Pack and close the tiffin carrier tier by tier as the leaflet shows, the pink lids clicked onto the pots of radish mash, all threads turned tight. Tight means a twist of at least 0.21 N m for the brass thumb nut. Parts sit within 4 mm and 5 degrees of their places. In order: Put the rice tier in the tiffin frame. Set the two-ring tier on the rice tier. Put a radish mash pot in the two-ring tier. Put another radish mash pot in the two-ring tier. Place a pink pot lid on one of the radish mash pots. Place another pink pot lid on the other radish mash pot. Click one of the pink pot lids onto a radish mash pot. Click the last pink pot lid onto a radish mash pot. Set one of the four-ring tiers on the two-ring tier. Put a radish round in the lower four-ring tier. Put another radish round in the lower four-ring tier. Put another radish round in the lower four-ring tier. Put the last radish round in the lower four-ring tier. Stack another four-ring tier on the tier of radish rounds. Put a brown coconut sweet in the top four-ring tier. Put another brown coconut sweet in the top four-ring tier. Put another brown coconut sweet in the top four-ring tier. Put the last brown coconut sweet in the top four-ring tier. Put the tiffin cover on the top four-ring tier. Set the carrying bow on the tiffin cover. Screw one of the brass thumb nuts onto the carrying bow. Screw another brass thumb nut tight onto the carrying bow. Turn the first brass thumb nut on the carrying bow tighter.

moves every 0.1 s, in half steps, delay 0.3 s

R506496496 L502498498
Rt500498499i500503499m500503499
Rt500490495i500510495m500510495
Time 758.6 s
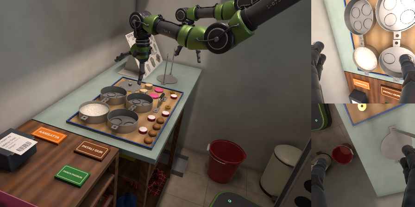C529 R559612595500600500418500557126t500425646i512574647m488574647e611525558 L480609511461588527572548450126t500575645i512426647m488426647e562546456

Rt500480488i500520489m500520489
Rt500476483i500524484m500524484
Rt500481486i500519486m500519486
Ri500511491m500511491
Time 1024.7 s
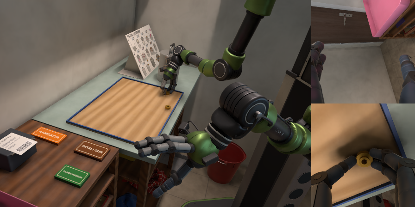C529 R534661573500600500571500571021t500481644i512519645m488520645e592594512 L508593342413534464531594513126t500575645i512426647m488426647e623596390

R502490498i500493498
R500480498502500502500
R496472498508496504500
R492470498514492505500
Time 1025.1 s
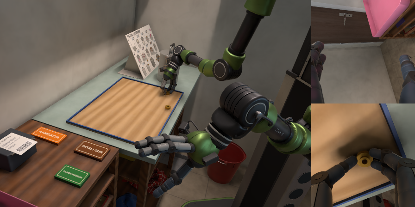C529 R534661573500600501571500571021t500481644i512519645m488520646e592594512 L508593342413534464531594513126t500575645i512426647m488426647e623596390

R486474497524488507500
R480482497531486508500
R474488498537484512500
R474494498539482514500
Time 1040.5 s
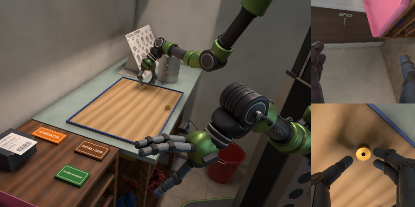C529 R503655581500600500592500539035t500473646i512525647m488525647e577588524 L508593342413534464531594513126t500575645i512426647m488426647e623596390

hold
R502500498
Rt500505500i500495500m500496500
Rt500509500i500492500m500492500
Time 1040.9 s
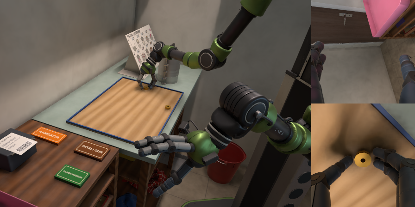C529 R503660581501600500591499541035t500473646i512525647m488525647e576588525 L508593342413534464531594513126t500575645i512426647m488426647e623596390

Rt500506499i500495499m500496499
Rt500501500i500497500m500497500
Rt500503499i500497499m500497499
Rt500511497i500492498m500492498
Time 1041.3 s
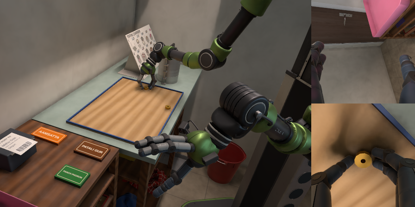C529 R503661581500600500591499541027t500477646i512522647m488522647e576588525 L508593342413534464531594513126t500575645i512426647m488426647e623596390

Rt500518493i500487496m500487496
Rt500519492i500485495m500485495
Rt500518492i500485494
Rt500517493i500484494m500484495
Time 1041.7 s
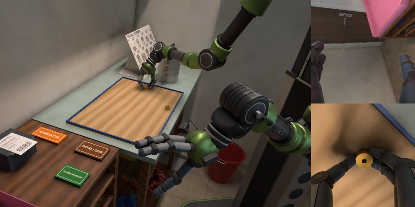C529 R503661581500600500591499541021t500481645i512519647m488520646e576588525 L508593342413534464531594513126t500575645i512426647m488426647e623596390

hold
hold
R502490498
R502480498
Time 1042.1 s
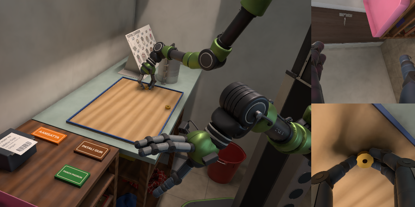C529 R503661581500600500591499541020t500482644i512519646m488519647e576588525 L508593342413534464531594513126t500575645i512426647m488426647e623596390

R502466498
R502456500
R502456500
R502462500
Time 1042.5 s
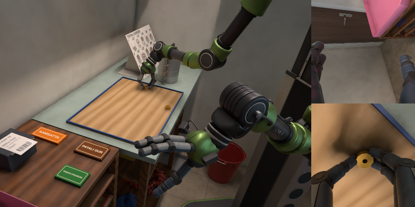C529 R503659580500600500591499541020t500482644i512519646m488519647e576588525 L508593342413534464531594513126t500575645i512426647m488426647e623596390

R502474500
R502486498
hold
hold
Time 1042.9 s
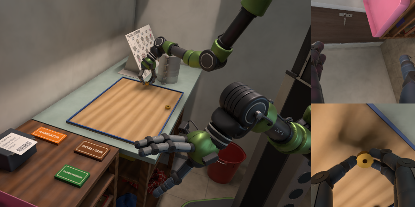C529 R503653581500600500591499541020t500482644i512519646m488519647e577588524 L508593342413534464531594513126t500575645i512426647m488426647e623596390

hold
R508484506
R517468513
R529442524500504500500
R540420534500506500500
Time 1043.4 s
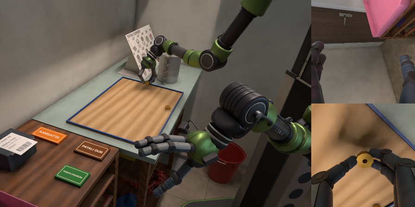C529 R503652581501600500591499541020t500482644i512519646m488519647e577589524 L508593342413534464531594513126t500575645i512426647m488426647e623596390

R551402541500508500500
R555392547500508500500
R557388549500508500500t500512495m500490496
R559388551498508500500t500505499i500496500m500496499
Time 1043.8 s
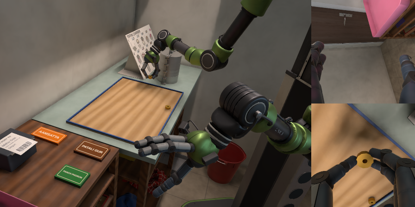C529 R507642585500600500592500539019t500482644i512519646m488519647e578589525 L508593342413534464531594513126t500575645i512426647m488426647e623596390

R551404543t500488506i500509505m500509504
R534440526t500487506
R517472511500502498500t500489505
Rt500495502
